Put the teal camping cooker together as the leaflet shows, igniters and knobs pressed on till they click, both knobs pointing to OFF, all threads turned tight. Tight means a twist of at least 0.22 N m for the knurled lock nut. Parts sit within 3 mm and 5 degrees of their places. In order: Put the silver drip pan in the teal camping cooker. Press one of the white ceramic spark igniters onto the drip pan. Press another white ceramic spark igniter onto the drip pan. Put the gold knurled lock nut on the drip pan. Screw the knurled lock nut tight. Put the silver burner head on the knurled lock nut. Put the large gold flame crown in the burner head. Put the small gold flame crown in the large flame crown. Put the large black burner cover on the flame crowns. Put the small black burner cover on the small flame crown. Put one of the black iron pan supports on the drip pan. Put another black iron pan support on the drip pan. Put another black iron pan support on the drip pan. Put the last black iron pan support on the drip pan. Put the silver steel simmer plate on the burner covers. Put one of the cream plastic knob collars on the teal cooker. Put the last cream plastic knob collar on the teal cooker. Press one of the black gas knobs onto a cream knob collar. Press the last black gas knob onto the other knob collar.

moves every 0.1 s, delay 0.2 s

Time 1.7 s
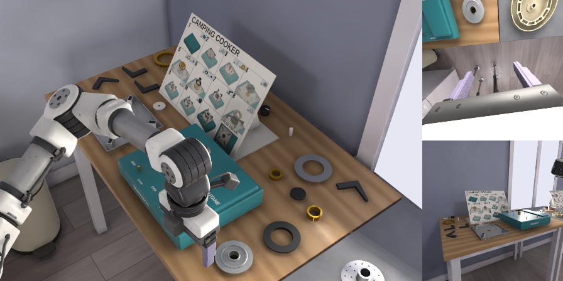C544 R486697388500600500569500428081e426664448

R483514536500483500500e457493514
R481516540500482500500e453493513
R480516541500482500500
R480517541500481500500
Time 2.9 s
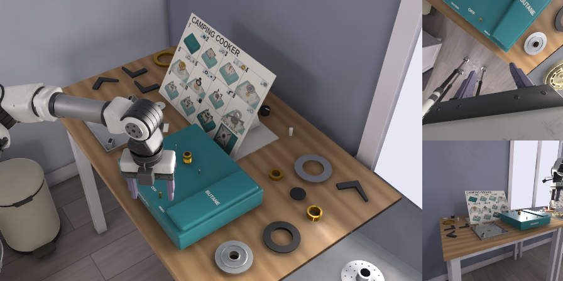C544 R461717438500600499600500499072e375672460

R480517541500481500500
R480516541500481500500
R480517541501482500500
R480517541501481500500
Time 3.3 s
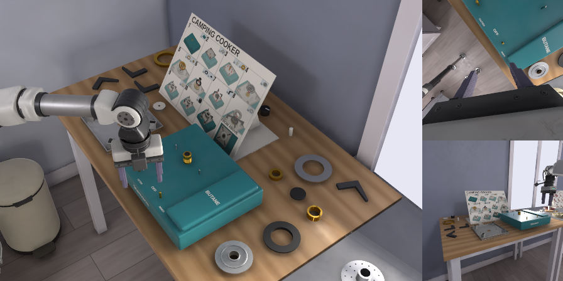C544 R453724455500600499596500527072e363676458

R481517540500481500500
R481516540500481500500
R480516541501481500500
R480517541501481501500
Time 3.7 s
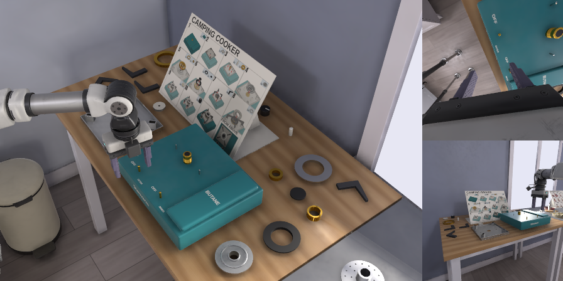C544 R444731471501600499585500552072e355680457

R480517541500481500500
R481517541500481500500
R480517541501481500500
R480517541501482500500
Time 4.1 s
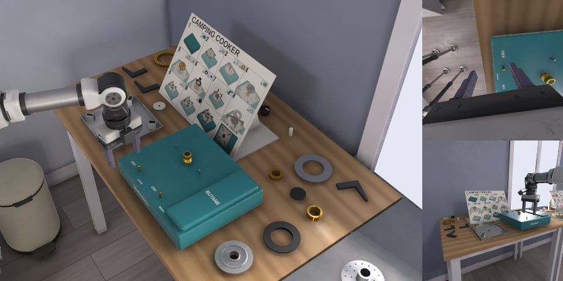C544 R437738486500600499570500571072e352682456

R480517541500482500500
R481517541500481500500
R481517540501481500500
R481518539501482501500
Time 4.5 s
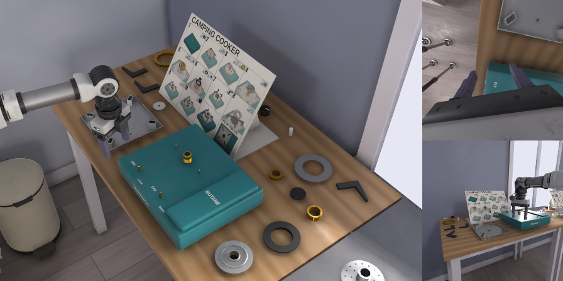C544 R427745506500600499546500589072e352687456

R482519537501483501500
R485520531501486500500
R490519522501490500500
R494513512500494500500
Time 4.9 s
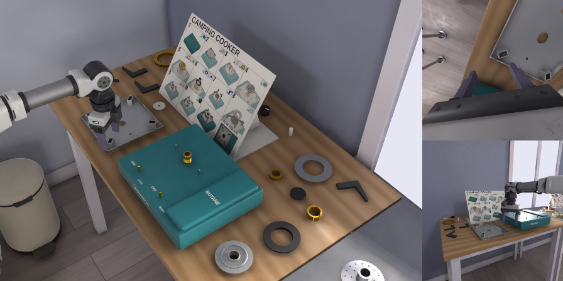C544 R419753521500600500523500597072e355691458

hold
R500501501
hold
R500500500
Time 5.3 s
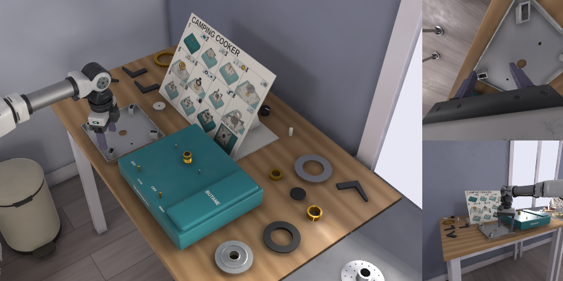C544 R418757524500600500517500598072e357693458

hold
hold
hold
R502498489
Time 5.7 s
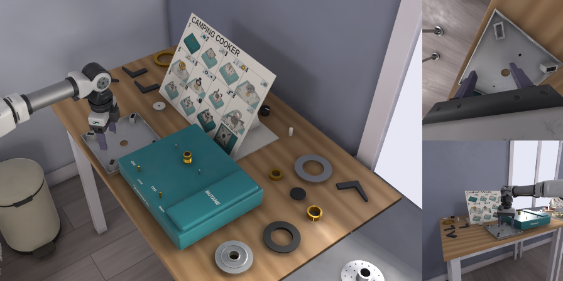C544 R418757524500600500518500598072e357693458

R504496476
R506495465
R507496460
R507501465500500500500
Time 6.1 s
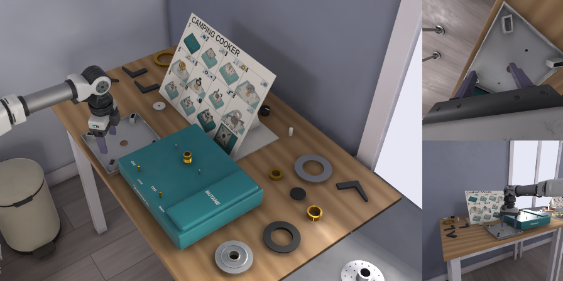C544 R419755515500600500518500598072e352691456

R505505475
R502506487
hold
hold
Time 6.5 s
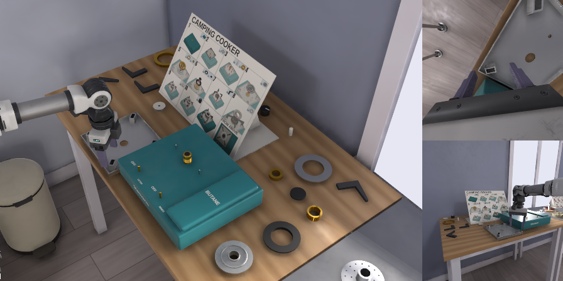C544 R421756505500600501518500598072e348691454

hold
R502503495
R503507490500500499500
R502513490
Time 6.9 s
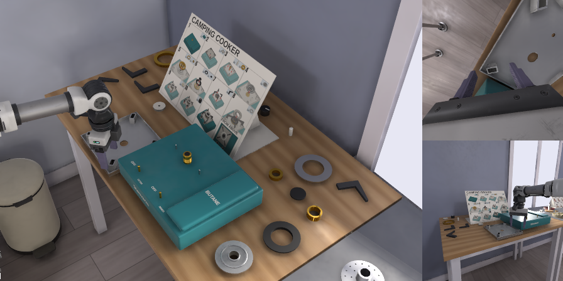C544 R422757504500600500518500598072e347691454

R501517494
R500519498
R500518499
R500511500
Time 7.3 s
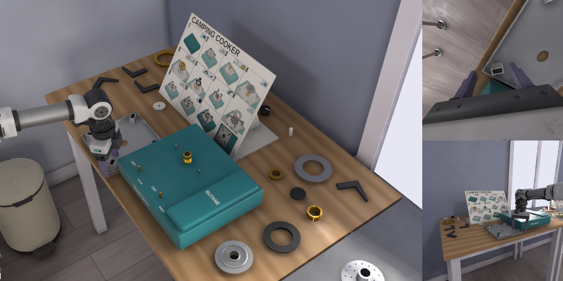C544 R422764501500600500518500598072e346695454

R500504500
hold
R500500500500500500460
R500500500500500500460
R500500500500500500460
hold
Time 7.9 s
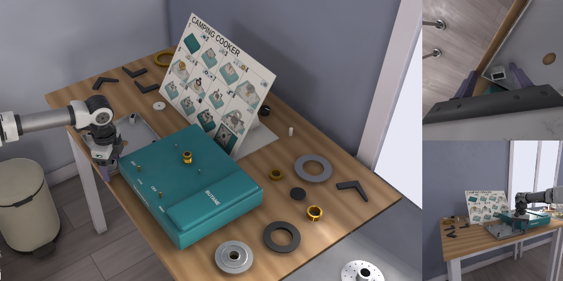C544 R422766501501600500518500598072e346696454

R500500500500500500460
R500500500500500500460
R500500500500500500490
R500500500500500500490
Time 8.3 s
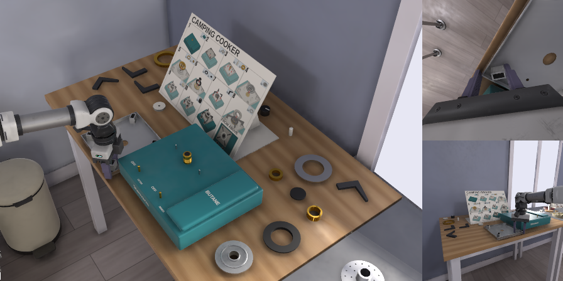C544 R422766501501600500518500598049e346696454

R500500500500500500490
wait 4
R500490500
R500479500
R500467501
R502460500e498485499
R509455495e502480500
R518456489e507480502
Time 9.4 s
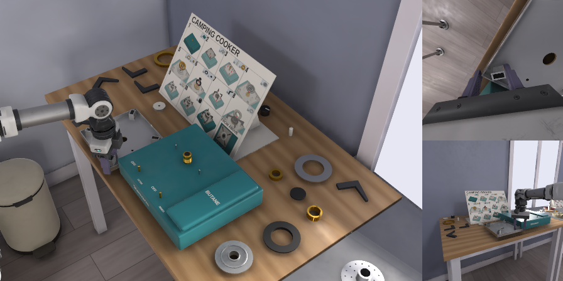C544 R422757501500600498518502598049e346691454

R529464481502500500500e515482505
R536473476e521485507
R541484472e525489508
R543490471
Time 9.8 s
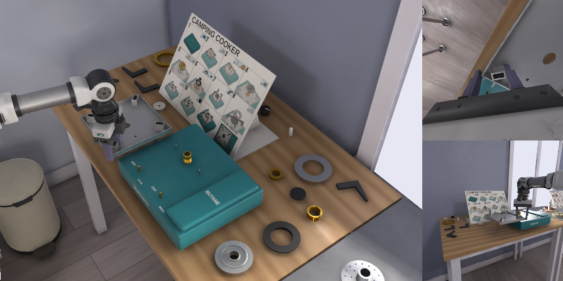C544 R431741495500600499517501599049e352684456

R544494471
R544495470
R544495470
R544495471
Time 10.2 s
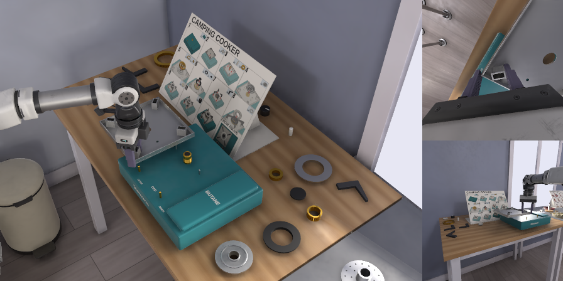C544 R449738483500600499517501599049e365681459

R542497472
R538500474
R529504480
R520506487
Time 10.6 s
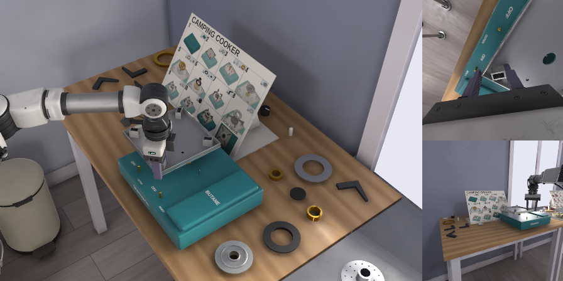C544 R465737472500600499517501599049e376680461

R510504494502500500500
hold
R500499501503500499500
R499499501
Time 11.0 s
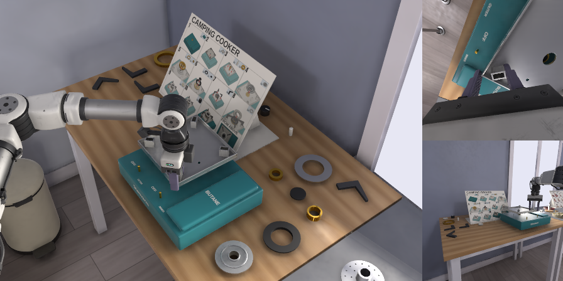C544 R474739466499600499517501598049e385681462

hold
hold
R500500498
R499502497
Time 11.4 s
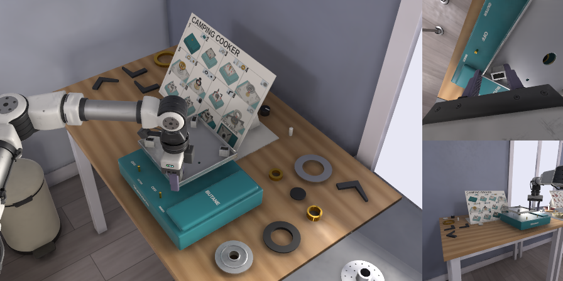C544 R474739466500600500517500599049e385681462

R499502498
R499501499
R500503500
R500507500
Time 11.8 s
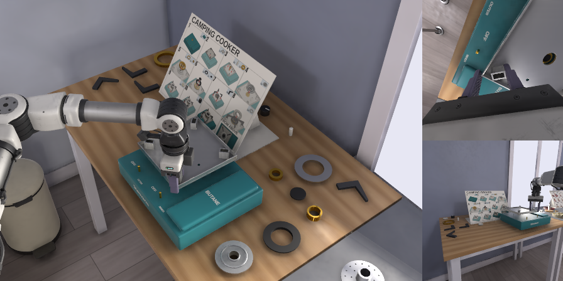C544 R474741465500600500517500598049e384681462

R500509501
R500509500
R500508500
R500508500
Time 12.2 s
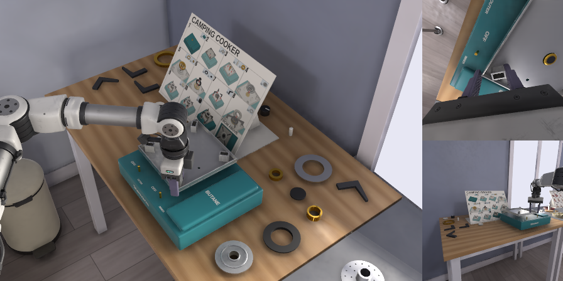C544 R474744465500600500517500598049e384683462

R500508501
R500508501
R500504500
hold
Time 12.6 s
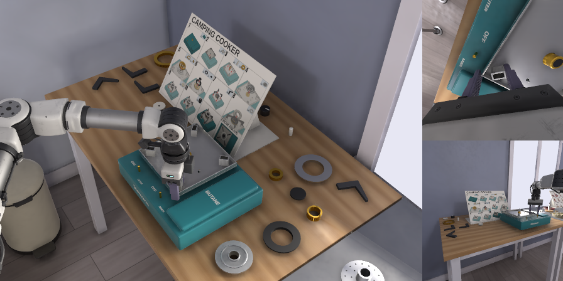C544 R474748466500600500517500598049e384685462

hold
hold
R500500500500500500511
hold
hold
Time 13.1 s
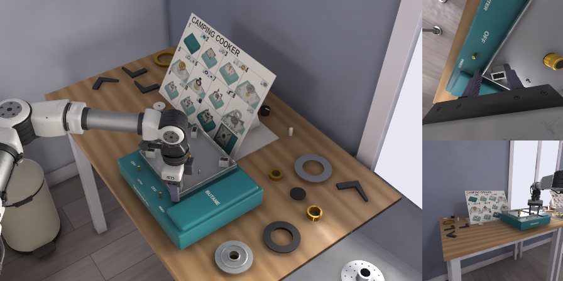C544 R474749465500600500517500598049e384685462

hold
hold
hold
hold
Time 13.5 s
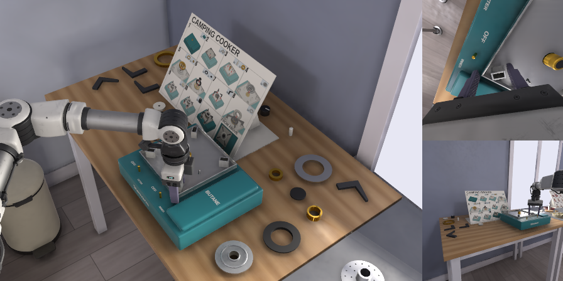C544 R474749465500600500517500598060e384685462

hold
R500488500
R501478500
R505478501501504501500
R511485500501510503474
R517493500501515505500
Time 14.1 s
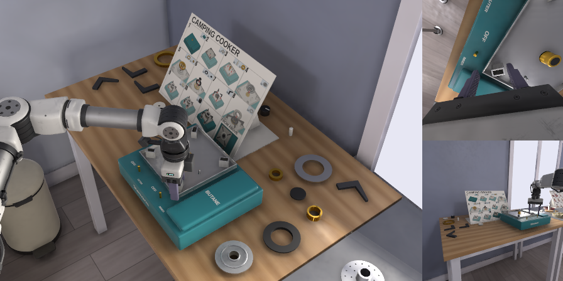C544 R474744465500600500517500598060e384683462

R521497500502517506500
R523499501503518506500
R524499501503519505500
R524500501503519505500
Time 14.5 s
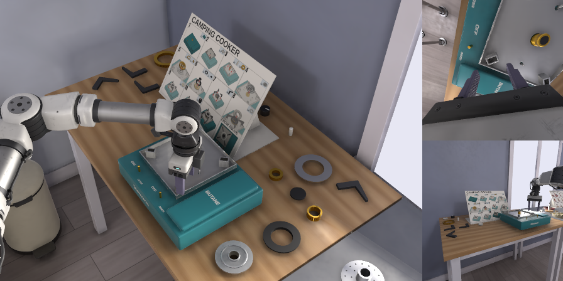C544 R482740466493600503538500592052e398680461

R524501501503519505500
R525500501504519504500
R525500501504519504500
R525499501505519504500
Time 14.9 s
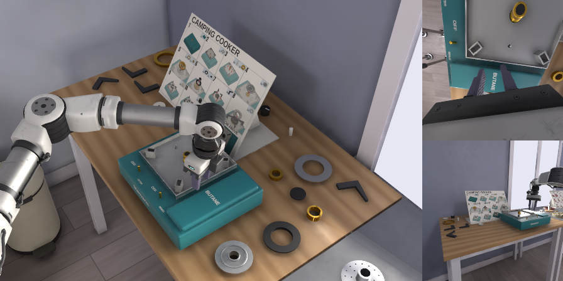C544 R492740466488599509562500578034e411679458

R525499501505519504500
R525500501505519503500
R525500501505519503500
R525499502505518503500
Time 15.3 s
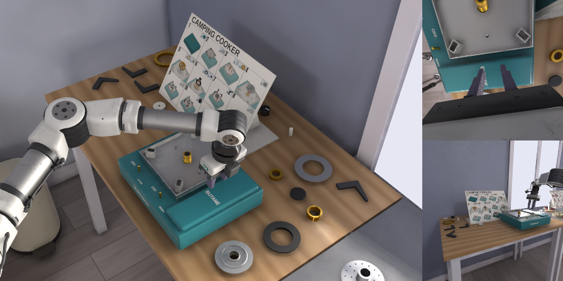C544 R502740467486597519581500558034e422678453

R526499502506518502500
R526500502506519501500
R526500501506519501500
R526500501506519501500
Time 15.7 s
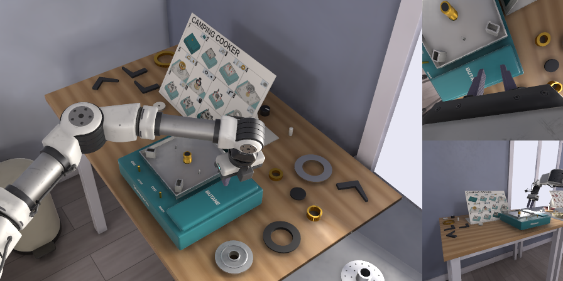C544 R513740468489595530594500535034e431678449

R527499501506519501500
R526499501506518501500
R524499500505516500500
R520500500504514500500
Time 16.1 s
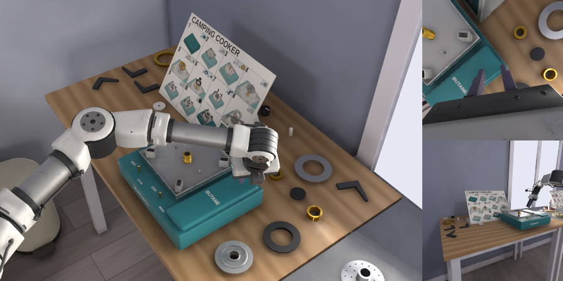C544 R524740469497592540600500508034e437678445

R516500501503511499500
R509500500502507499500
hold
hold
